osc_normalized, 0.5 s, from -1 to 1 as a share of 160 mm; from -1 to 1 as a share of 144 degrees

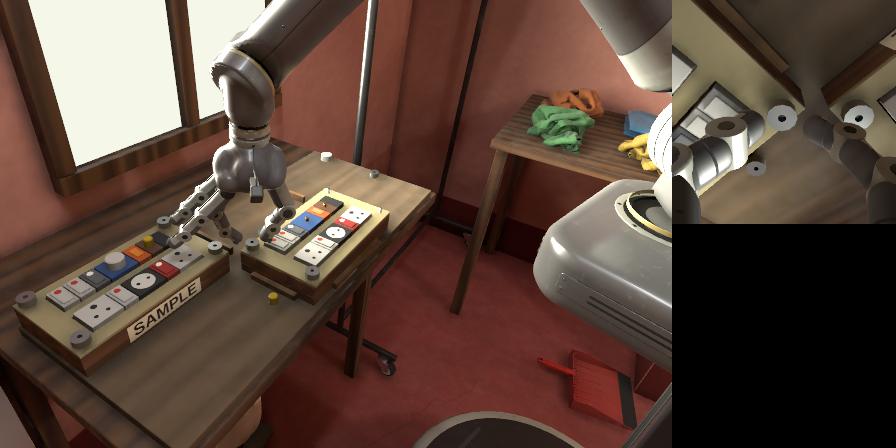R 560 328 103, 5 0 -100, 50 87 3, 28, tips 0 -27 176, 30 123 159, 0 25 178, -30 124 157. Camera 4 662 566, 59 -57 -57, -66 -75 7

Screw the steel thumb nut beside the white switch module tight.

[0.002, -0.001, -0.011, -0.008, 0.023, 0.398, 0.63, 0.000, 0.000, 0.000, 0.000, 0.000, 0.000, 0.000, 0.000, 0.000, 0.000, 0.000, 0.000]
